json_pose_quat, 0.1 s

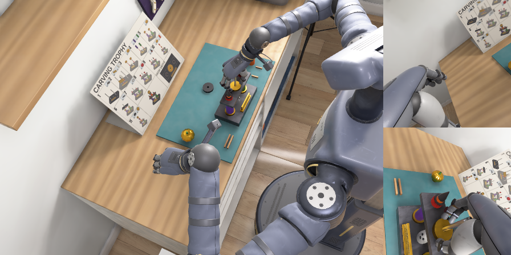R 460 -201 955, 0 0 -100, 68 73 0, 34, tips 14 22 124, 24 71 125, 6 71 125, -10 43 56, -22 42 51. L 449 241 1162, 0 0 -100, -100 -1 0, 96, tips 15 12 123, 21 -106 124, 4 -106 125, -13 -107 122, -28 -104 102. Base. Camera 152 502 2114, 30 -36 -88, -90 -41 -13
{"right": {"position": [0.460, -0.201, 0.955], "rotation": [0.001, 0.364, 0.931, 0.001], "gripper": 0.034, "thumb": [0.014, 0.022, 0.124], "index": [0.024, 0.071, 0.125], "middle": [0.006, 0.071, 0.125], "ring": [-0.010, 0.043, 0.056], "little": [-0.022, 0.042, 0.051]}, "left": {"position": [0.449, 0.241, 1.162], "rotation": [0.001, 0.709, -0.705, 0.000], "gripper": 0.096, "thumb": [0.015, 0.012, 0.123], "index": [0.021, -0.106, 0.124], "middle": [0.004, -0.106, 0.125], "ring": [-0.013, -0.107, 0.122], "little": [-0.028, -0.104, 0.102]}, "base": [0.000, 0.000, 0.000]}

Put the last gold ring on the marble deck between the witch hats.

{"right": {"position": [0.460, -0.201, 0.954], "gripper": 0.038, "thumb": [0.014, 0.019, 0.124], "index": [0.024, 0.073, 0.125], "middle": [0.006, 0.074, 0.125], "little": [-0.021, 0.042, 0.051]}, "base": [0.000, 0.000, 0.001]}
